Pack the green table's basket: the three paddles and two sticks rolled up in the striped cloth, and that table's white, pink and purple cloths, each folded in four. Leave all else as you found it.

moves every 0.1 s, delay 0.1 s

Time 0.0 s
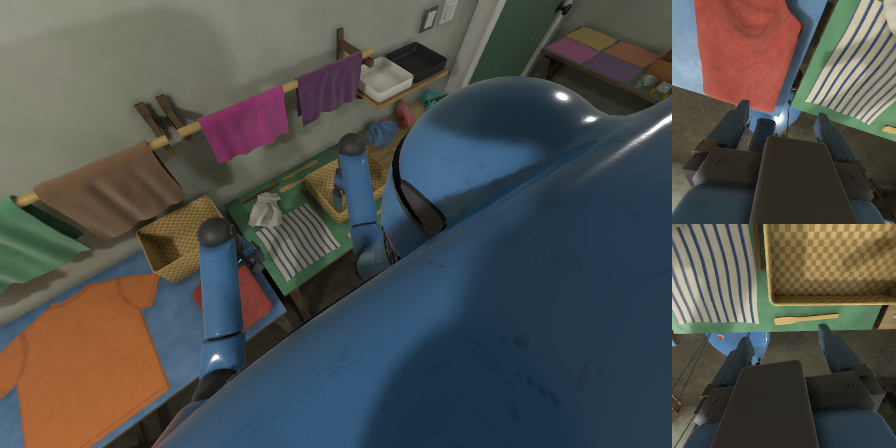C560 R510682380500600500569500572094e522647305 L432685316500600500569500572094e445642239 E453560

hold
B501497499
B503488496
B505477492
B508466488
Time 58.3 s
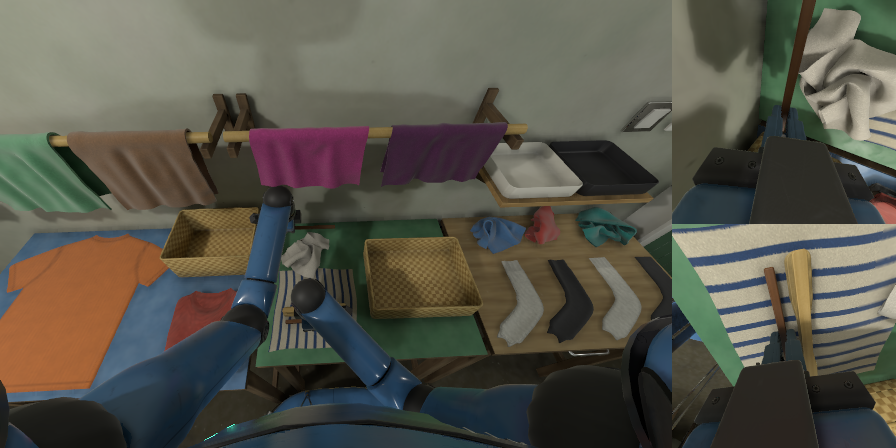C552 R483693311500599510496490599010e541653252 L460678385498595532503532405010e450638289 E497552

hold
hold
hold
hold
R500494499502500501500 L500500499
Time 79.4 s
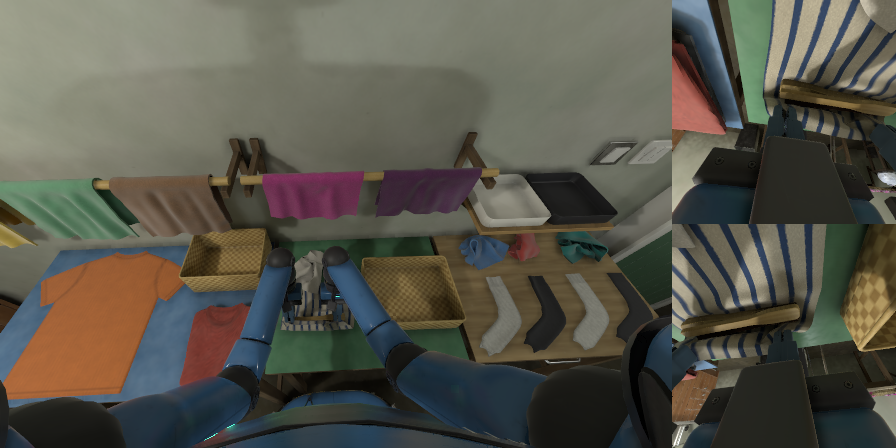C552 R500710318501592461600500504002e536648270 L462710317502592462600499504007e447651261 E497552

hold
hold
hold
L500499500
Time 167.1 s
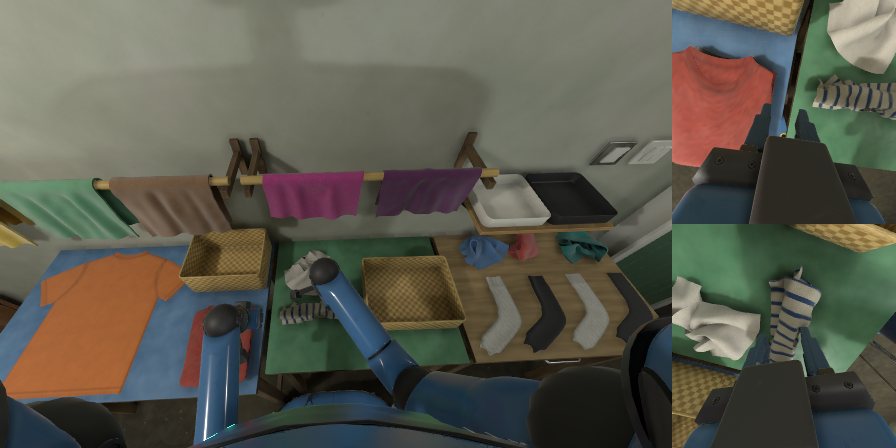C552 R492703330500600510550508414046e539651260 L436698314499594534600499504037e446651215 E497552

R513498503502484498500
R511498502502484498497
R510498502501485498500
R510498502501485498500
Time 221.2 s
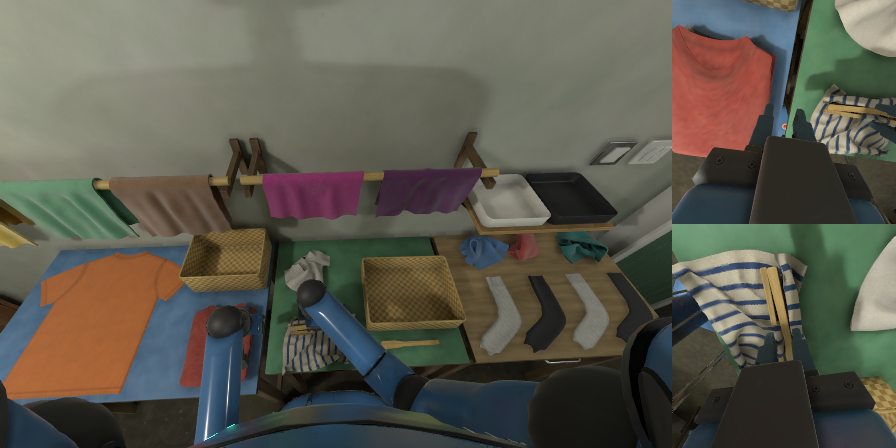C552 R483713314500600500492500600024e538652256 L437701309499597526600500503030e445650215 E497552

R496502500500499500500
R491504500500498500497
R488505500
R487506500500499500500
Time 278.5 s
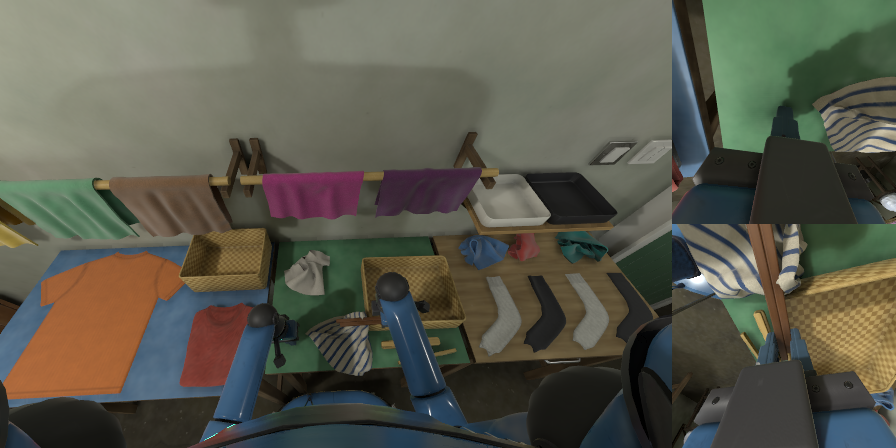C552 R538700312510599500500500600021e553653236 L464724304521598501598479503000e441653226 E497552

hold
hold
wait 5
L502495501500500500510
L505490501500500500520
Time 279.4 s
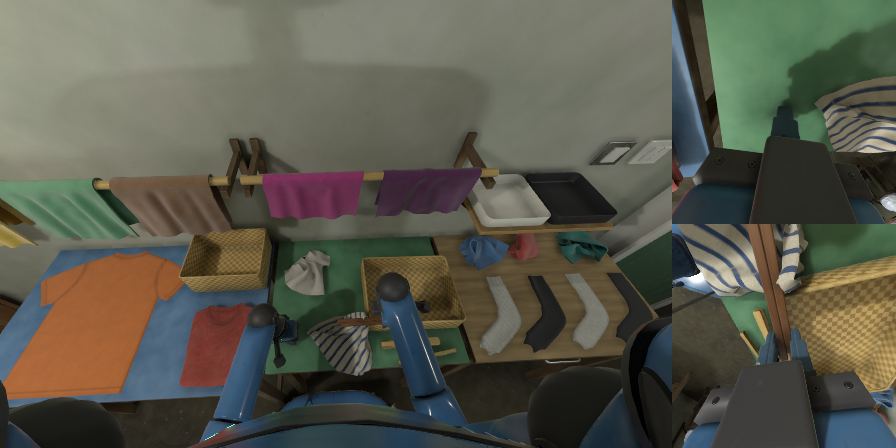C552 R538700312511599500500500600021e553653236 L464724304521598501598479503000e441653226 E497552

L508488502
L510489502500500500525
L513493503
L516498503500500500512
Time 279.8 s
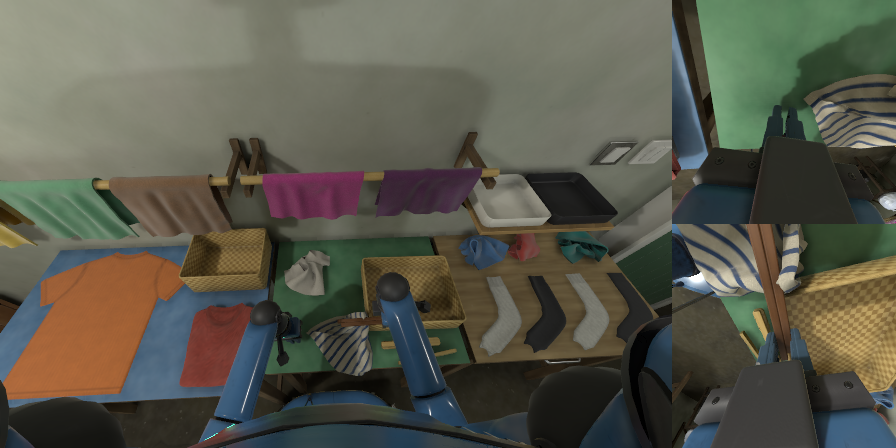C552 R538700312511599500500500600021e553653236 L467720305521598501598479503016e441653226 E497552

L519500505500500501500
L521501506
L520501505500500501500
L516501503500500502500
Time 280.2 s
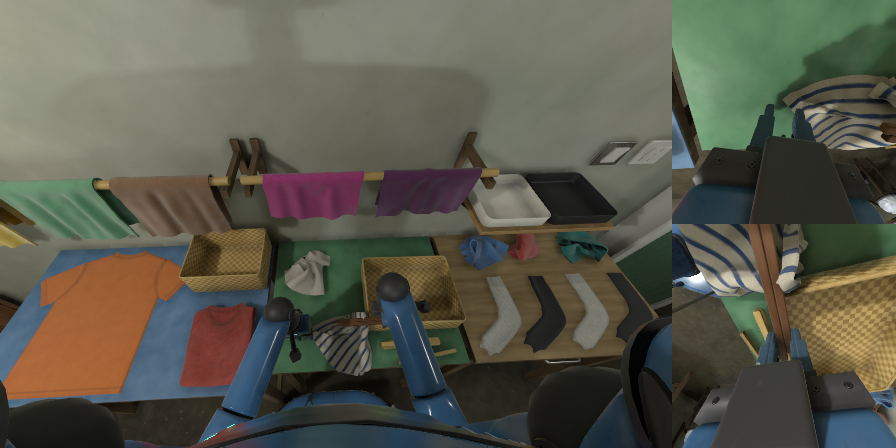C552 R538700312511599500500500600021e553653236 L475719307519598501598481504028e441653230 E497552

L511503502500500503500
L507505502500500503503
L503503501500500502500
hold
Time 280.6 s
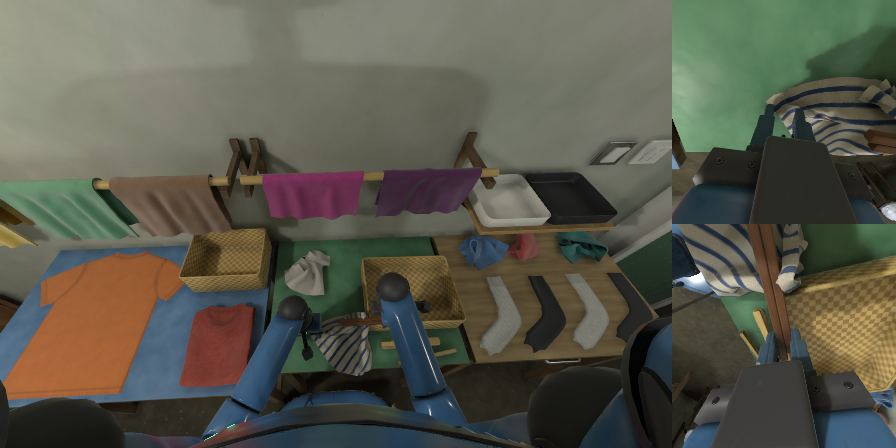C552 R538700312511599500500500600021e553653236 L481721308515599501599485504028e441654234 E497552

hold
hold
L500500500
hold
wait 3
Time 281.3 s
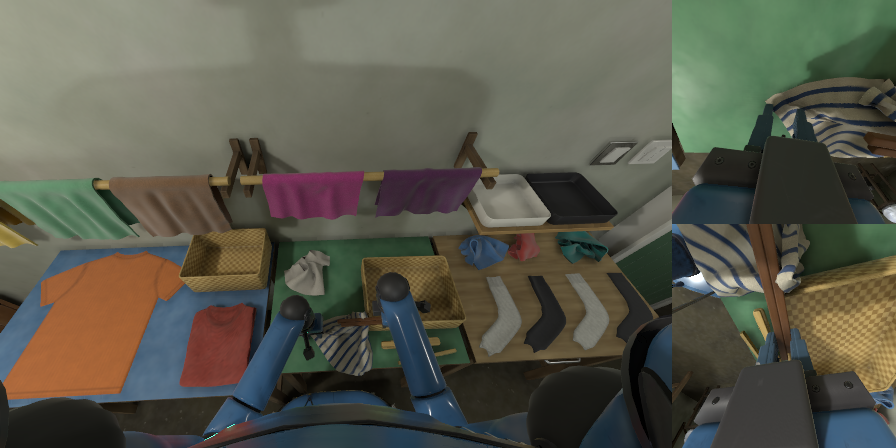C552 R538700312511599500500500600021e553653236 L481721308515599501599485504031e441654234 E497552

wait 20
L500500500500500501500
L501502500500500502500
L503503501500500504500
L503503501500500505500
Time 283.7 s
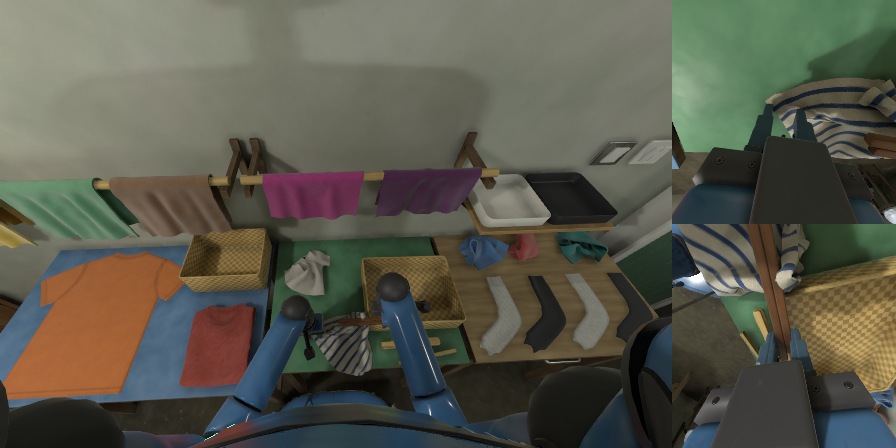C552 R538700312511599500500500600021e553653236 L481722308513599501599487504031e441654235 E497552

L503503501499500504500
L503504501499500504500
L502503501500500503500
hold
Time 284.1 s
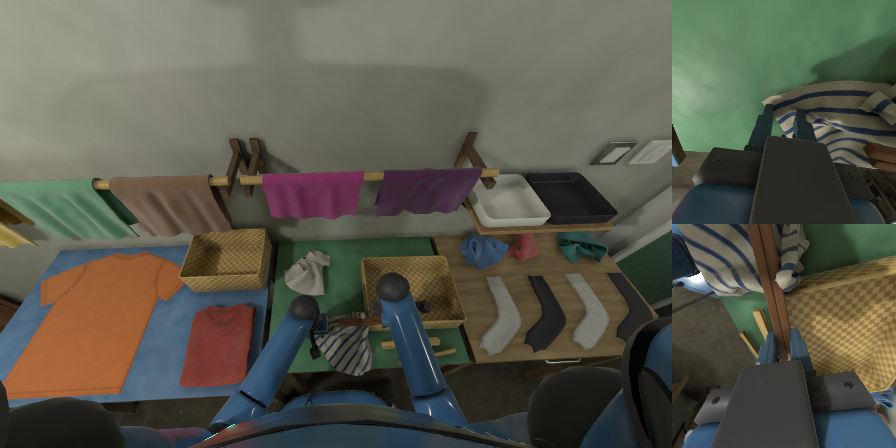C552 R538700312511599500500500600021e553653236 L482723308506600500600494504031e443654238 E497552

hold
hold
hold
L500501500
hold
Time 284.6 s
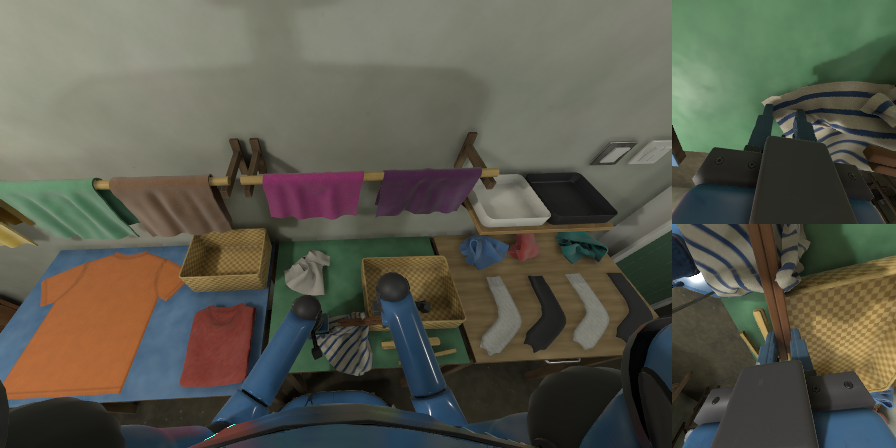C552 R538700312511599500500500600021e553653236 L483724309505600500600495504031e443654238 E497552

L500502500
L500502500
L500502499
L500502500500500500496
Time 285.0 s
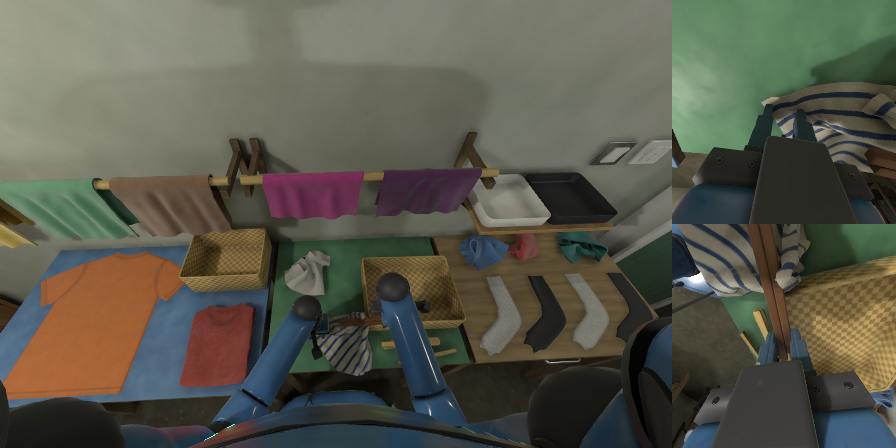C552 R538700312511599500500500600021e553653236 L483724309505600500600495504031e443654238 E497552

L501502500
L501502499499500500490
L501502499499500499496
L502502500500500499497
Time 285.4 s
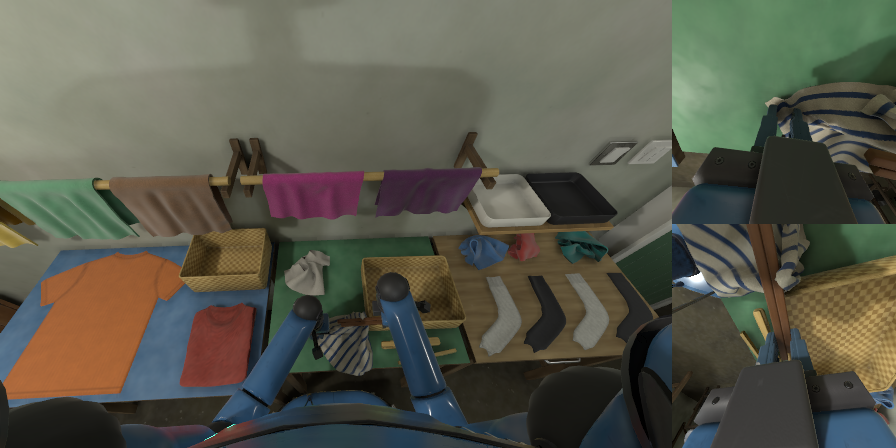C552 R538700312511599500500500600021e553653236 L483724309505600500600495504021e443654239 E497552

hold
L502502499500500500493
hold
L501502499499500499490
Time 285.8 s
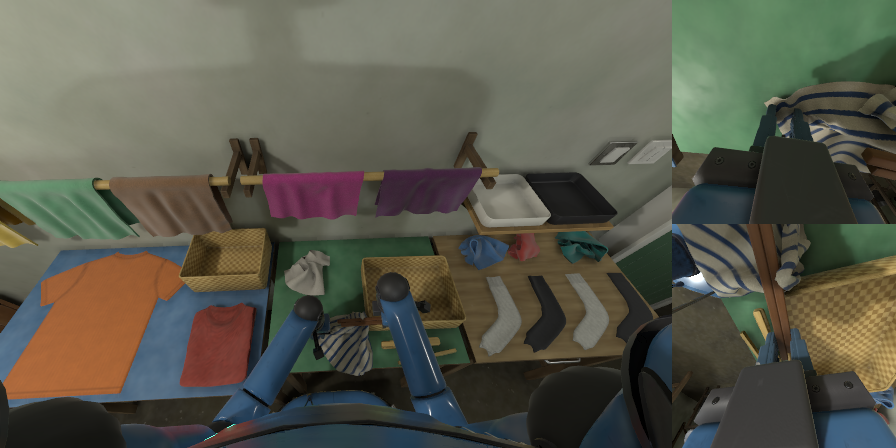C552 R538700312511599500500500600021e553653236 L483724309505600501600495504023e443654239 E497552

L501502500499500499497
L501503500500500500495
L502503499
L502502499499500500497
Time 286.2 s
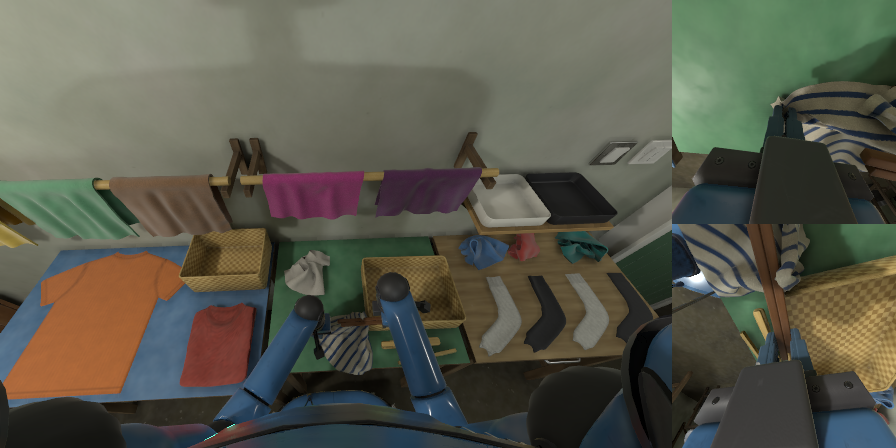C552 R538700312511599500500500600021e553653236 L484724309505600501600495504007e443654239 E497552

hold
L501503500
L501503499500500499500
L501503499
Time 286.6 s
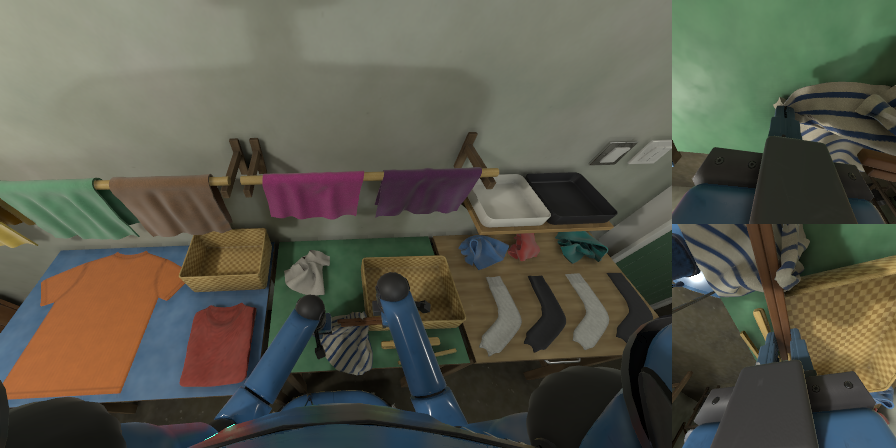C552 R538700312511599500500500600021e553653236 L485724309505600500600495504002e444654240 E497552

hold
hold
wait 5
L496492500500501498500
L492484500499501496500
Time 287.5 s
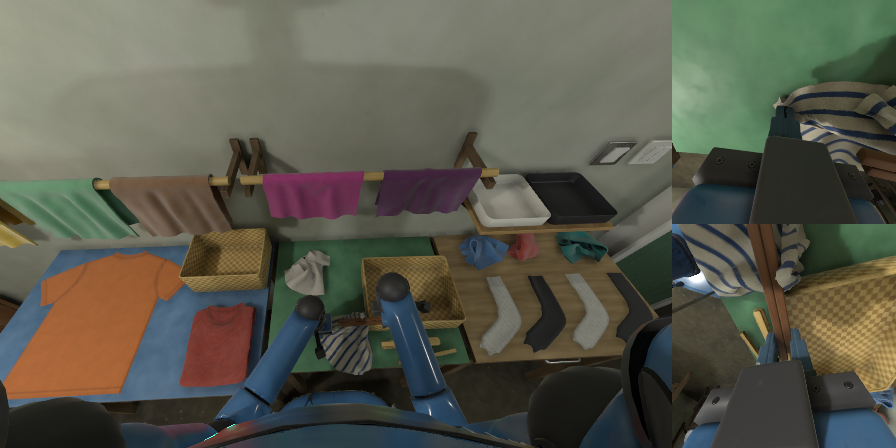C552 R538700312511599500500500600021e553653236 L485724309505600500600495504002e444654240 E497552

L489480501500500494500
L487479502500500493500
L484482503500500492500
L483484504500500491500
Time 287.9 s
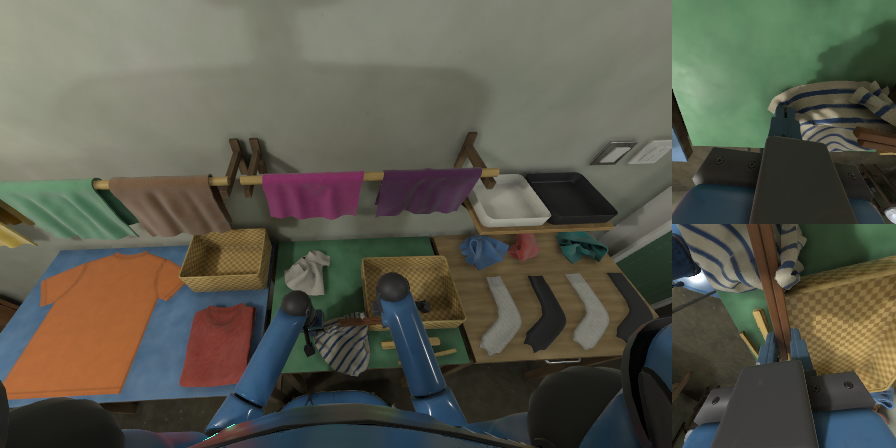C552 R538700312511599500500500600021e553653236 L480716309513599500599487503002e442654235 E497552

L481486505500500490500
L481488506501500490500
L483491505501500492500
L487493504500500494500
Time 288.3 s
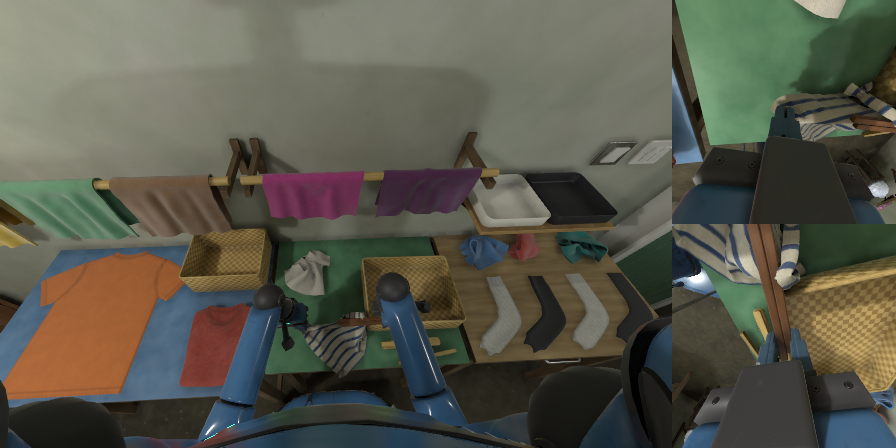C552 R538700312511599500500500600021e553653236 L472710312529596500596471503002e442653232 E497552

L493496502500500497500
hold
hold
hold
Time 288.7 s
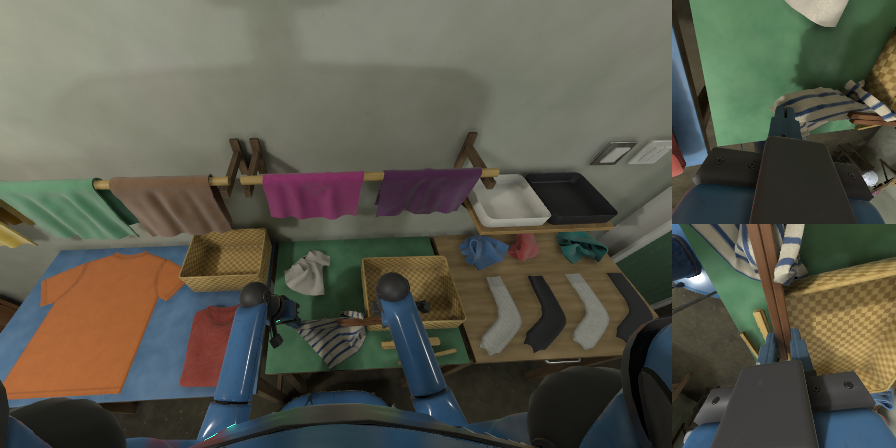C552 R538700312510599500499500600021e553653236 L469708313534594501594466503002e443654232 E497552

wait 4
R502499500500501500492
R503499500
R505500500500500499500
R506500500
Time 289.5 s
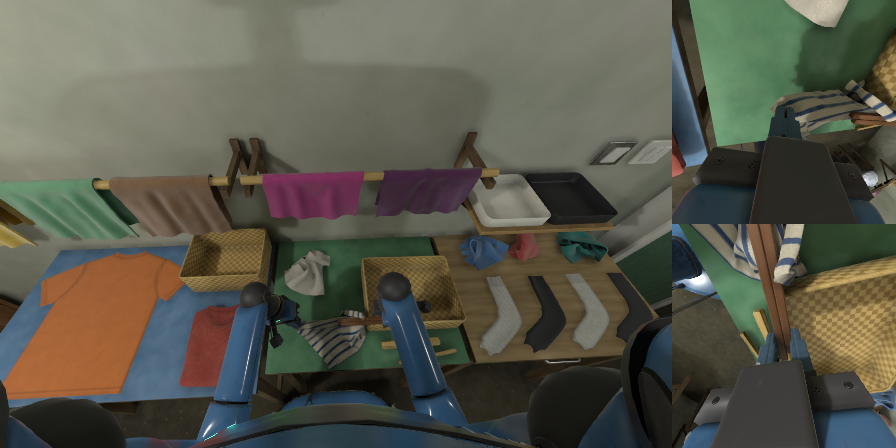C552 R539700312509600500500500600021e553653236 L469708313534594501594466503002e443654232 E497552

R507499500
R507499500
R507499500
R508499500
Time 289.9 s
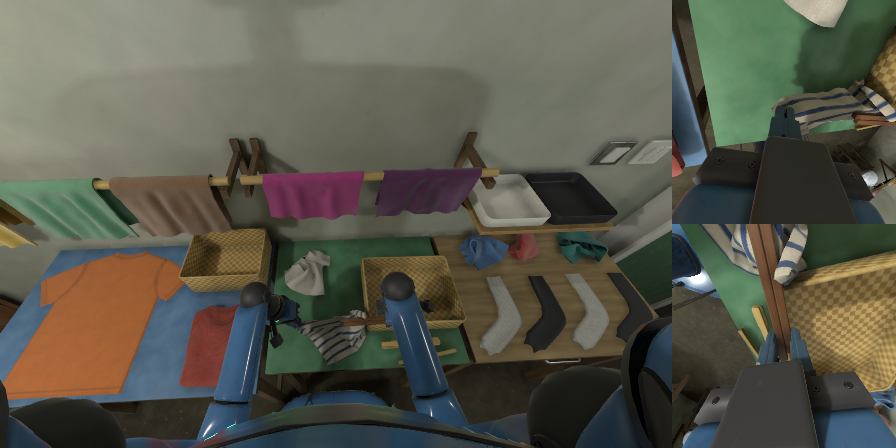C552 R541700312509600500500500600021e553653235 L469708313535594501594465503002e443654232 E497552

R509499500
R509499500
R508499500
R509499500
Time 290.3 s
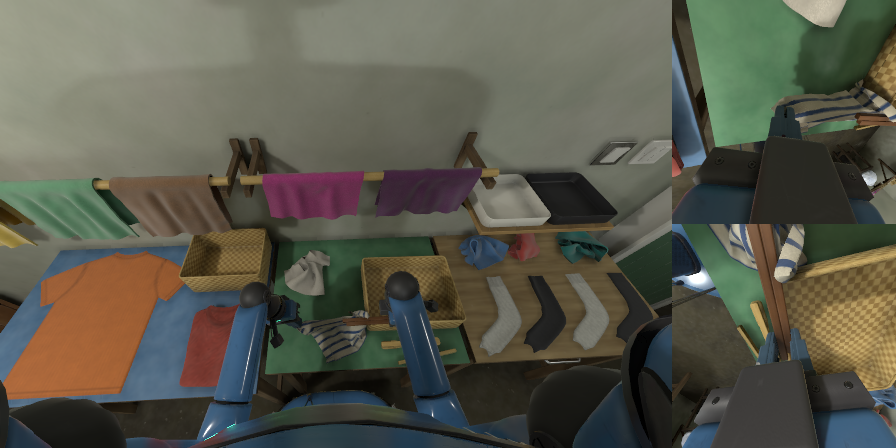C552 R543700312509600500499500600021e552653235 L469708313535594501594465503002e443654232 E497552

R499500500500501499500 L500500500500500500500
hold
hold
hold
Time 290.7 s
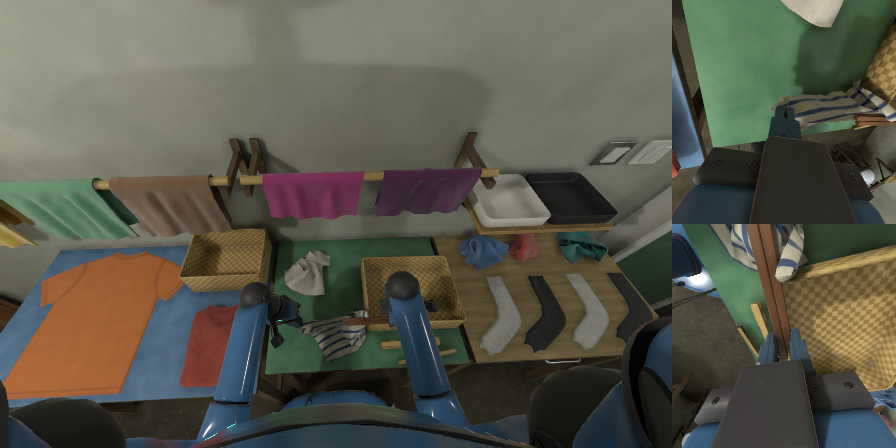C552 R542700312508600500500500600021e552653235 L470708313536593501593464503002e443654232 E497552

hold
hold
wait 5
R502500500500501497500 L500499506500500502500
L502497513
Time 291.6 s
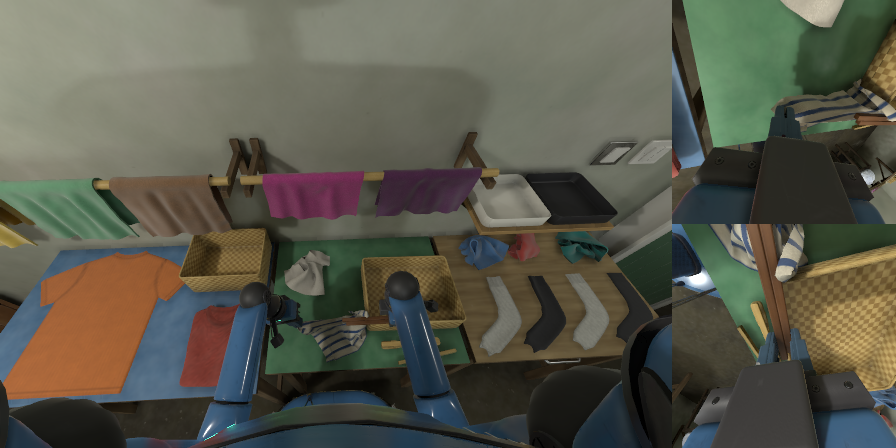C552 R543700312509600500500500600021e552653235 L470708313536593501593464503002e443654232 E497552

R502500500 L504496519500500502500
R502500500500500499500 L505496521499500502500
L507495521499500502500
L508494520500500502500
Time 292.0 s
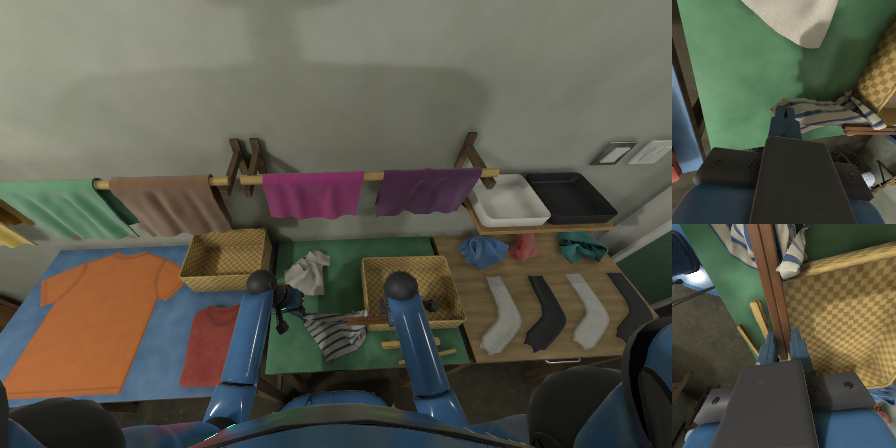C552 R543700312511599500500500600021e553653235 L472706321534594501594466504002e443654240 E497552

L508493517
L509492515
L510491514
L511489514
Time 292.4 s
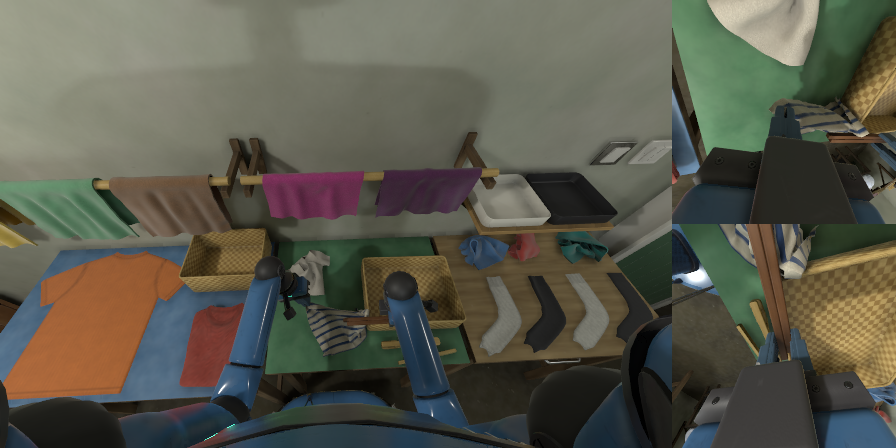C552 R543700312511599500500500600021e553653235 L476703329533594501594467503002e445653249 E497552

L511488513
L510487511
L508487509
L507486507
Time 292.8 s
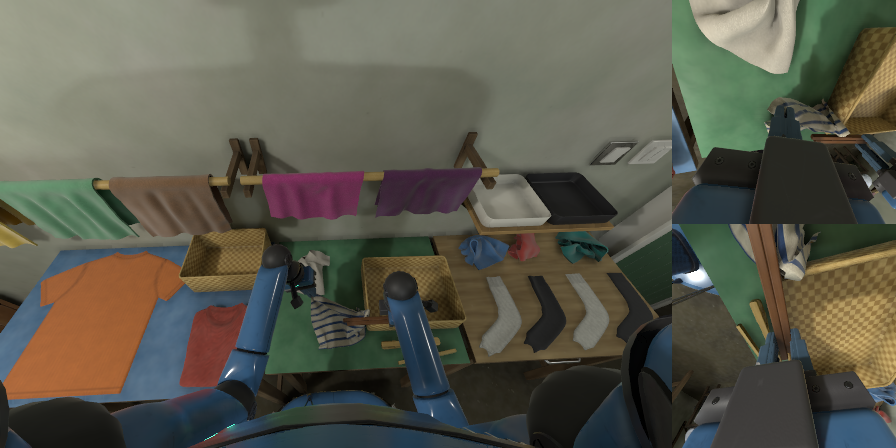C552 R543700312511599500500500600021e552653235 L481697334533594501594467503002e446652255 E497552

L505485504
L503482503
L502481503
L502481502
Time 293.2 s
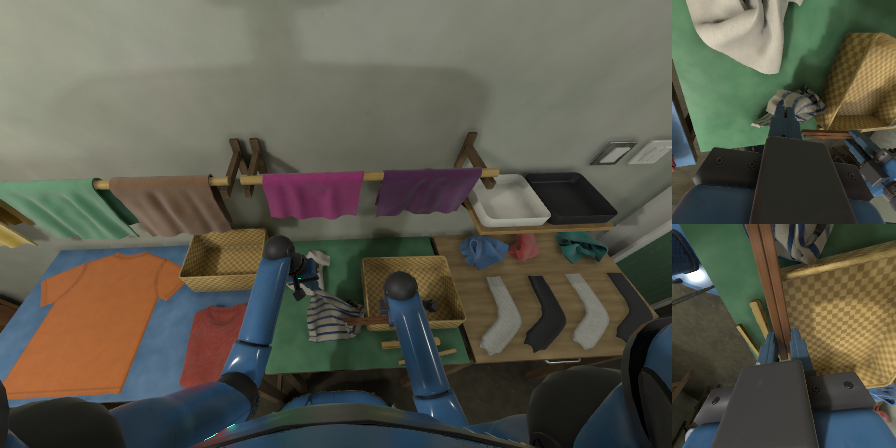C552 R543700312511599500500500600021e553653235 L483690336533594501594467503002e447651259 E497552

L502483501
L501487501
L500493501
L500498500
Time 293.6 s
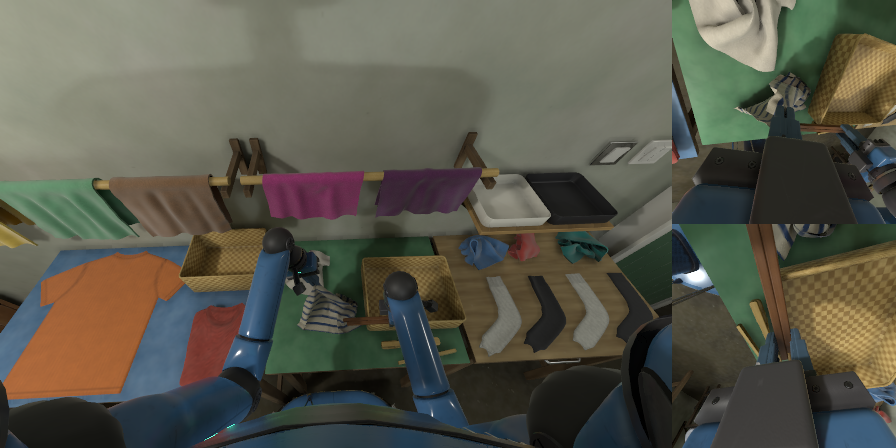C552 R543700312511599500500500600021e552653235 L483684337533594501594467503002e448651261 E497552

hold
hold
hold
hold
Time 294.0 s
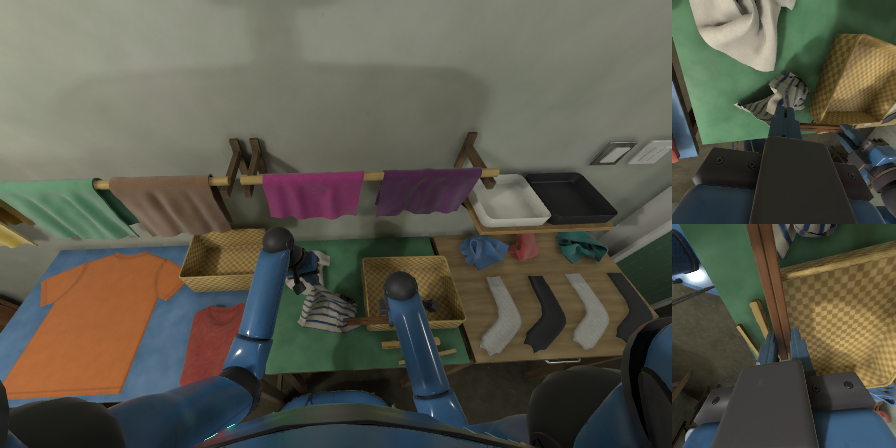C552 R543700312511599500500500600021e553653235 L483684337533594501594467503002e448651262 E497552

hold
hold
hold
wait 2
R510499504500500501500 L496503500500500501500
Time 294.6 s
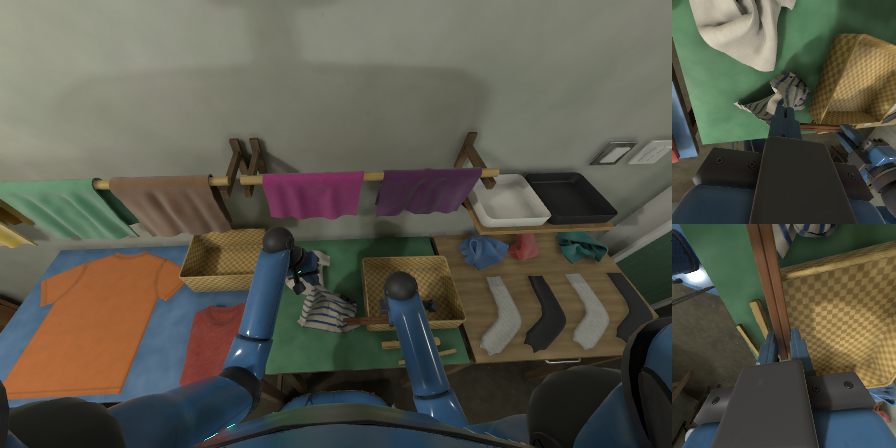C552 R543700312511599500500500600021e553653235 L483684337533594501594467503002e448651262 E497552

R520499508500499502500 L492507500500500502500
R526498510500499502500 L490510499500500503500
R529498511500500502500 L489511499500500504500
R532498513501500502500 L487512500500500505500
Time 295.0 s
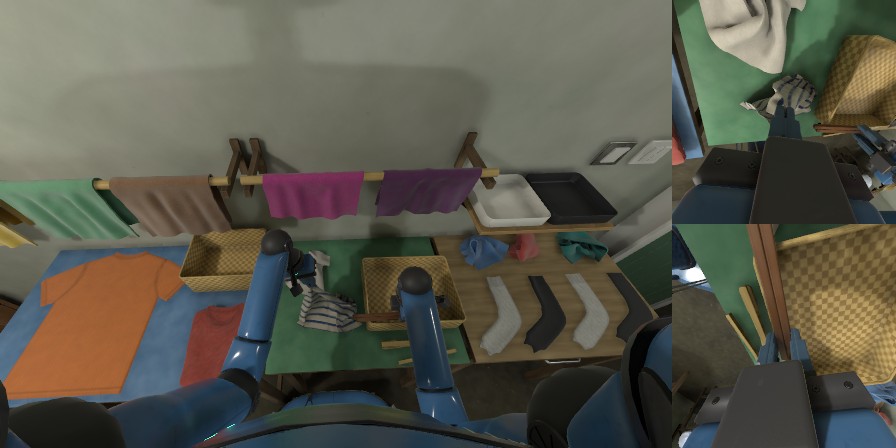C552 R552699316508600500499500600021e551653236 L480687337529596501595471503002e448651261 E497552

R532498514501499502500 L486514500500500505500
R529498513500499502500 L487515499500500505500
R526498513500499502500 L487515499500500505500
R522500513500499502500 L486515499500500504500
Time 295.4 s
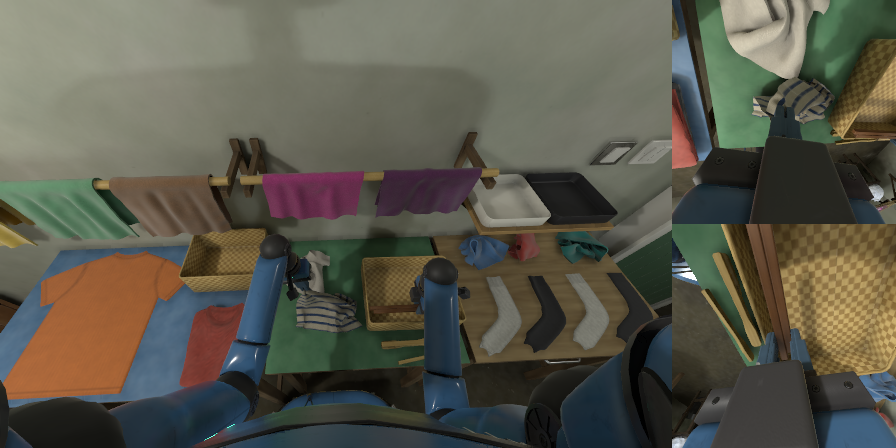C552 R566699322504600501499500600021e551654243 L474693337522598501597478503002e447651259 E497552

R519503513500499502500 L487516499500500504500
R517506513 L487518499500500505500
R515509513500499501500 L487519500500500505500
R512511512 L487518500500500505500
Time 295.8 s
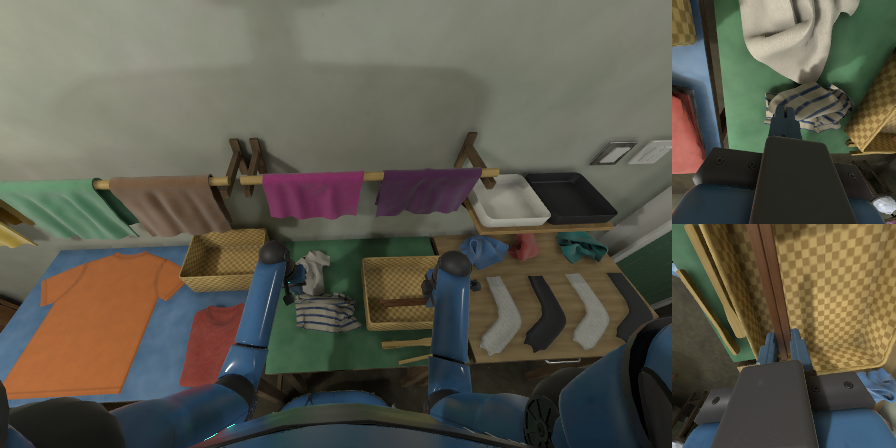C552 R574701327501600500497500600021e553653250 L468701337515599500599485503002e446652258 E497552

R510514509500500501500 L487518499500500504500
R507521506 L487520498500500504500
R504527504 L487522498500500504500
R502530503 L489520498500500504500
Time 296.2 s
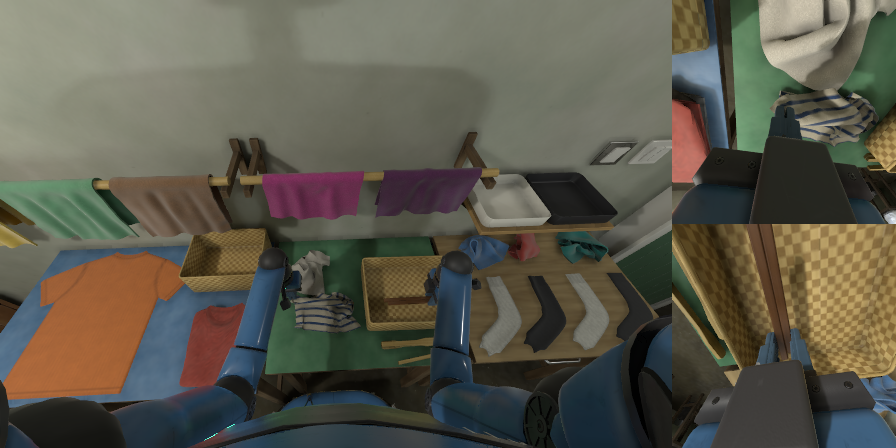C552 R578708331499600500497500600021e555653255 L463709336510600500599490503002e446652257 E497552

R502527502 L491515498500500503500
R501515501 L495508499
R500504500
hold
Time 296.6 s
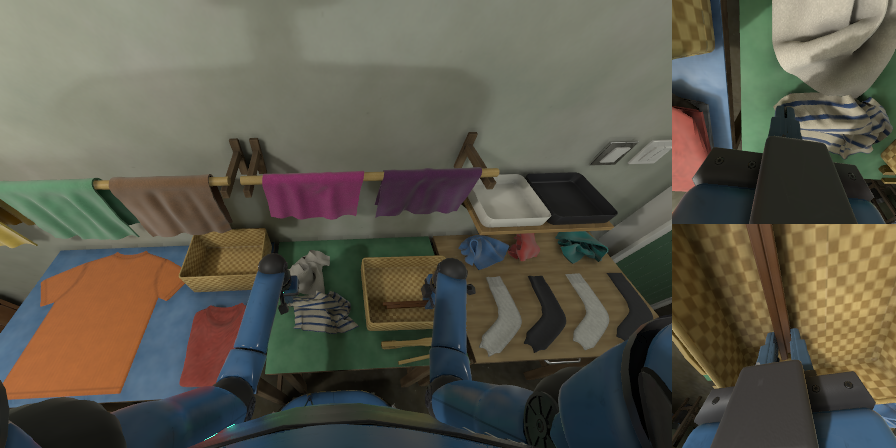C552 R579719332500600500497500600021e555653256 L459716336506600500600494503002e445652256 E497552

hold
L500500500
hold
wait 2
R500501500
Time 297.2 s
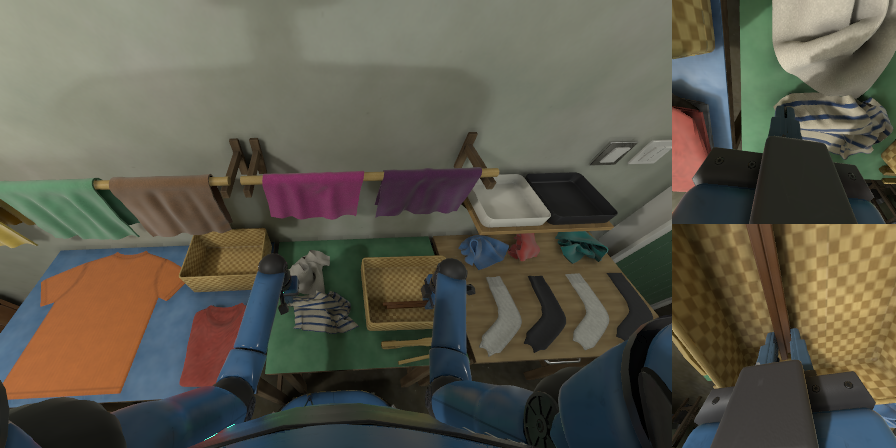C552 R579719332500600500497500600021e555653256 L459716336506600500600494503002e445652257 E497552

R500502500
R500504500
R500505500
R500505500
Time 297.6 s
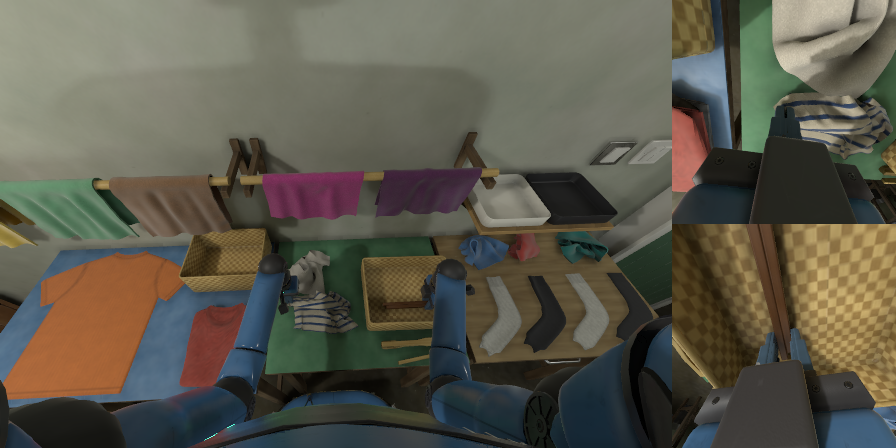C552 R579720332500600500497500600021e555653256 L459716336506600500600494503002e445652257 E497552

R500505500
R500505500
R500504500
R500500500500500500500
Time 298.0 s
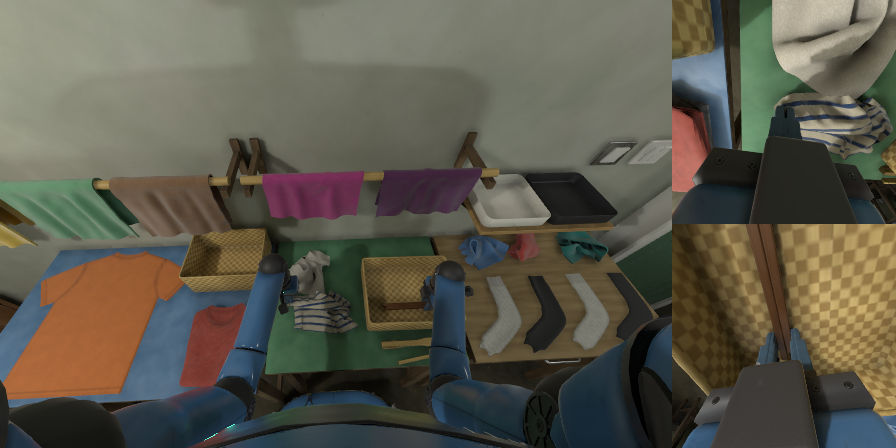C552 R579722332499600500497500600021e555653256 L459716336506600500600494503002e445652257 E497552

hold
R500500500
hold
hold
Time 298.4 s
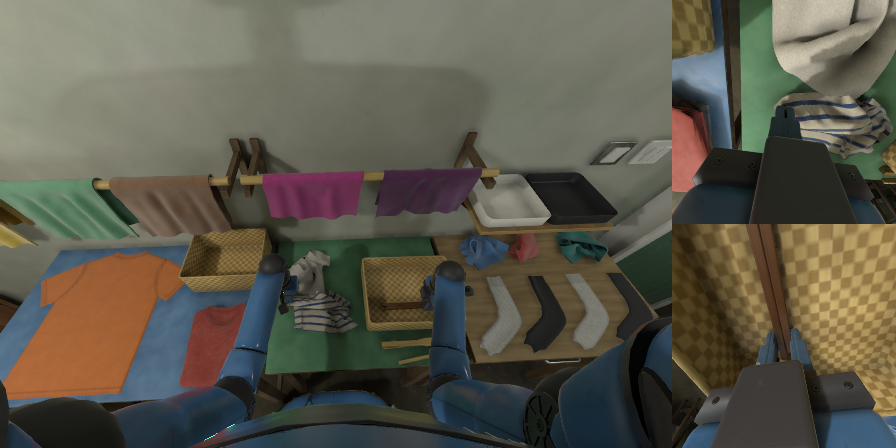C552 R579722332499600500497500600021e555653256 L459716336506600500600494503002e445652257 E497552

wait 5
R500500500500500499511 L500500500500500500528
hold
hold
hold
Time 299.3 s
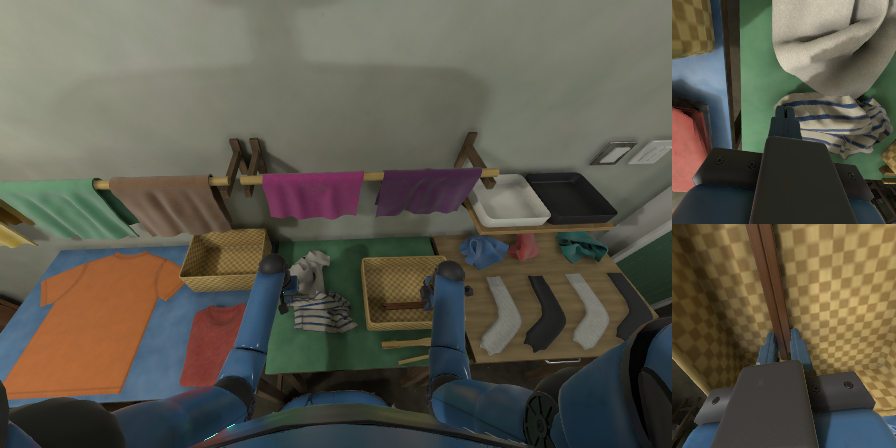C552 R579722332500600500497500600021e555653256 L459716336506600500600494503002e445652257 E497552

hold
hold
hold
hold
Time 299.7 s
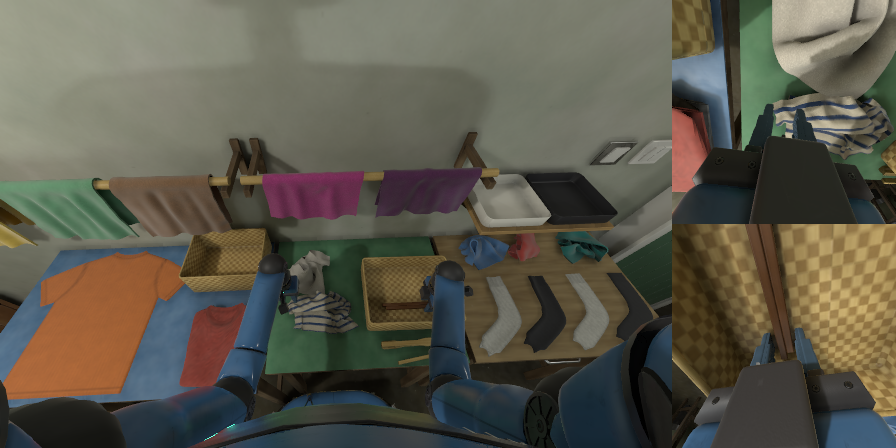C552 R579722332500600500497500600032e555653256 L459716336506600500600494503030e445652257 E497552

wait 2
R500490499 L499493499
R499479499500501500500 L497487498500500500503
R499475500500502500500 L497486497
R498475499499503500500 L498487497500499501500
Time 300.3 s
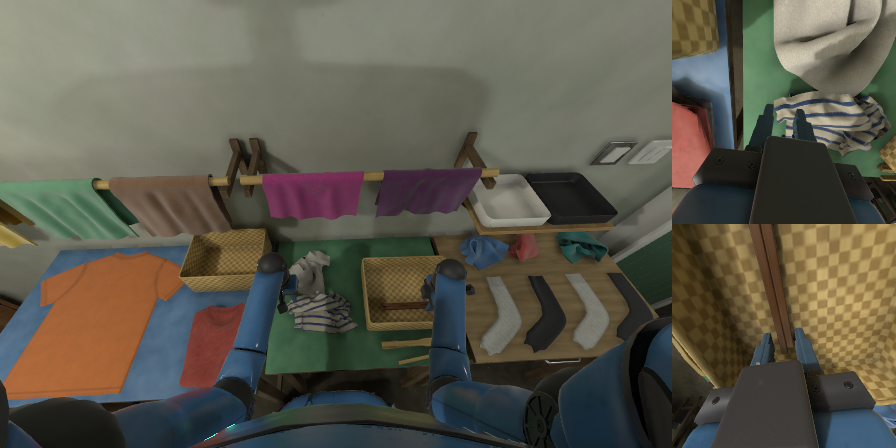C552 R579717332500600500497500600032e555653255 L458713335506600500600494503030e445652256 E497552

R497477499499505500500 L499490496
R494480499500507500500 L501493495
R490482498500510500500 L502496493500501499500
R487483496500512500500 L503496491
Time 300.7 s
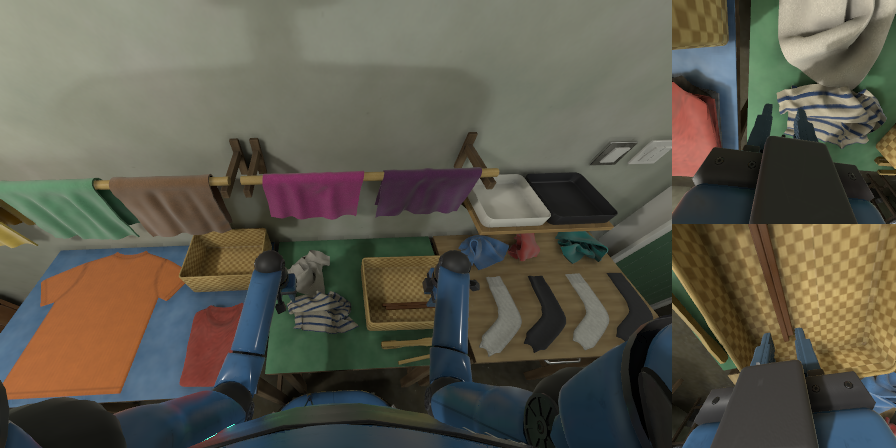C552 R577707331500600500505500600032e554653255 L458709334505600500600495504033e445652254 E497552

R484484495500514500500 L503497489
R482486495500515501500 L504497490500500499500
R481490496500516501500 L504499491
R481493496500515500500 L504499492
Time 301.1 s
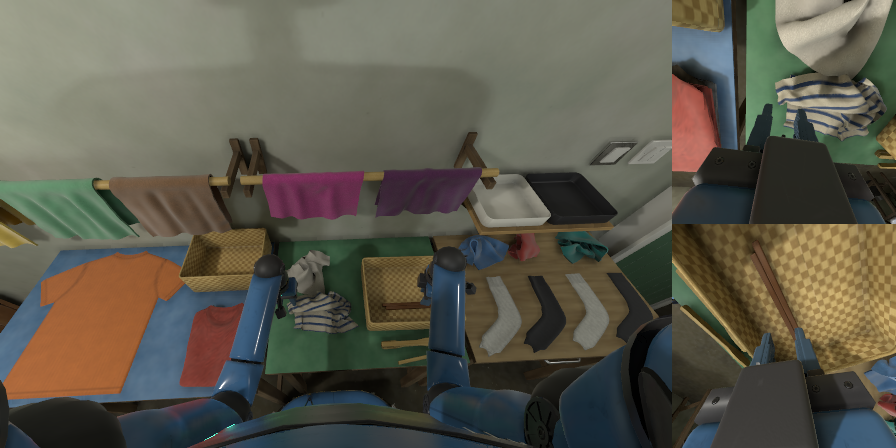C552 R571701330500600500523500597032e553653252 L459708330506600500600494503033e445653250 E497552

R481496495499514500500 L504500494
R480498496500514501500 L504500495
R478499496500514501500 L503500495
R477498495500514500500 L503500495
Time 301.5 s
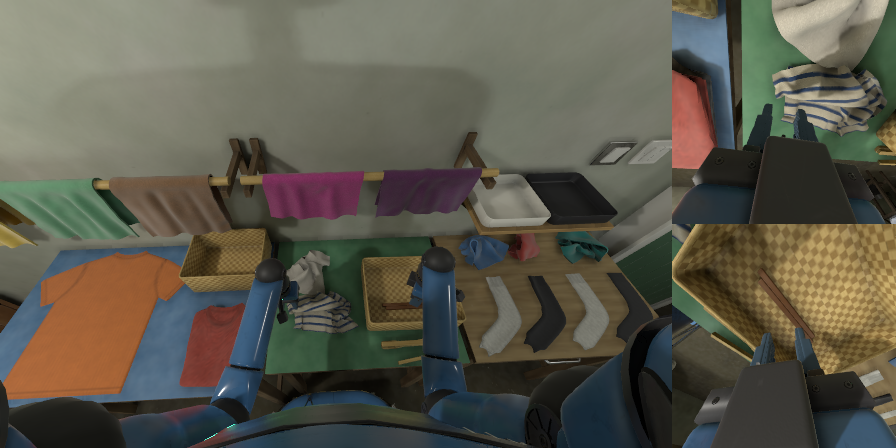C552 R561698328500600500547500588032e552653250 L461707327507600500600493503033e445653247 E497552

R476499494500514500500 L503501496
R474499494500514500500 L503501497
R473499495500515501500 L504501497
R473499495500515501500 L504502496
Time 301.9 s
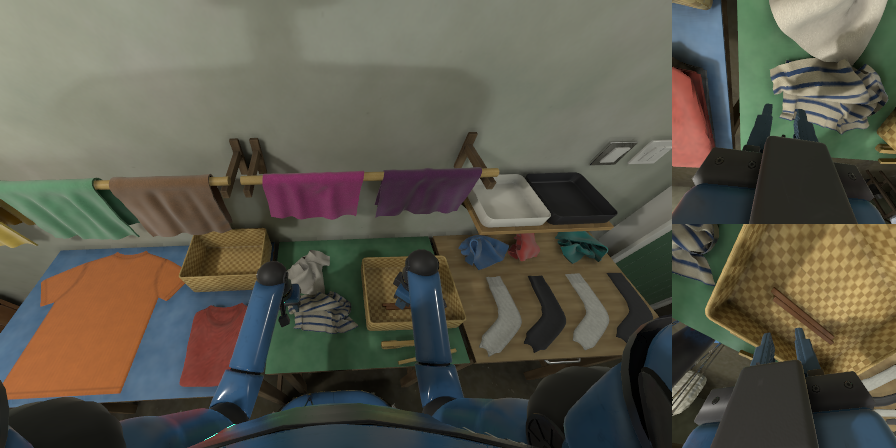C552 R552698326500600500563500577032e551654247 L462708325507600500600493503033e444653246 E497552

R473499494500515500500 L503502496
R473499494500514500500 L503502497
R473500494500514501500 L503502497
R473500494500515501500 L503502496
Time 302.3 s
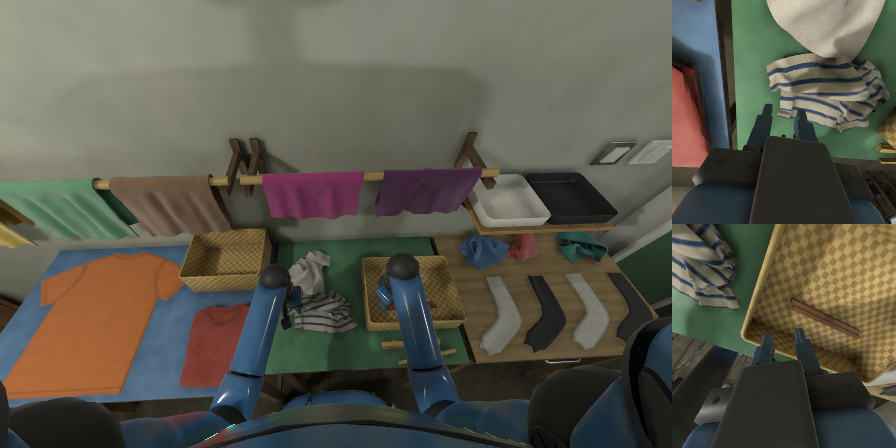C552 R538697324501600500581499559032e550654246 L464709323507600500600493503033e444654245 E497552

R474499495499515501500 L504502496
R474499495499514501500 L504502496
R474502494500514500500 L504503496
R473505494500515500500 L504503496
